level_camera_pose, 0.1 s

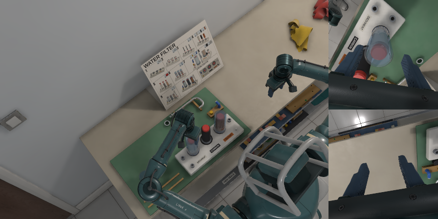R 327 1331 769, 0 100 0, -78 0 -62, 54. L -75 1353 567, 0 100 1, -88 0 48, 70. Base. Camera 2393, -12 88 47, 99 13 0
R582833442500600500422500438054 L481838392500600501412500548070 B500500500

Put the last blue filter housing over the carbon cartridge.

L474837387500600501406500535070
